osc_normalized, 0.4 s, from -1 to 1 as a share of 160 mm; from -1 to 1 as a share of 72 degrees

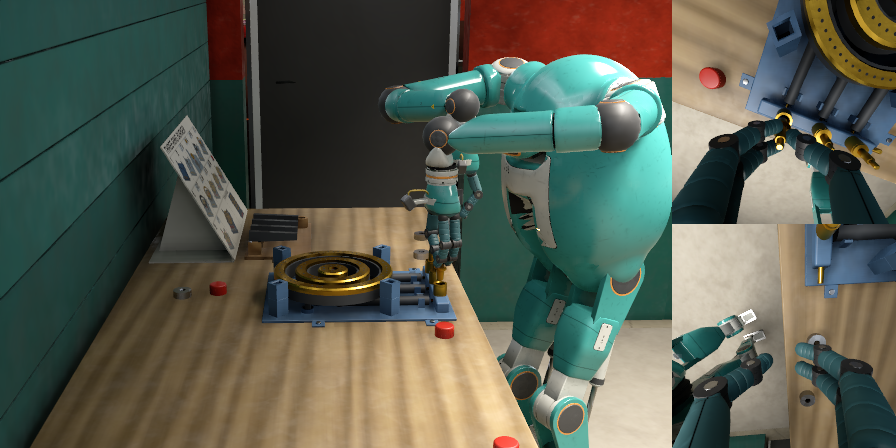R 344 58 115, 3 -2 -100, 94 -34 4, 24, tips 0 -21 146, 12 20 146, -12 19 147. L 506 300 101, -1 2 -100, -1 -100 -2, 1, tips 0 10 145, 12 -9 146, -12 -7 146. Base. Camera 1263 1697 628, -35 -89 -28, -93 36 0

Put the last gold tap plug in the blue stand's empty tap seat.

[0.000, 0.000, 0.000, 0.000, 0.000, 0.000, 0.62, 0.000, 0.000, 0.000, 0.000, 0.000, 0.000, 0.000, 0.000, 0.000, -0.001, -0.005, -0.057, 0.006, 0.000, 0.000, 1.00, 0.000, 0.000, 0.000, 0.000, -0.008, 0.008, 0.000, 0.000, 0.000, 0.000, 0.000, 0.000]
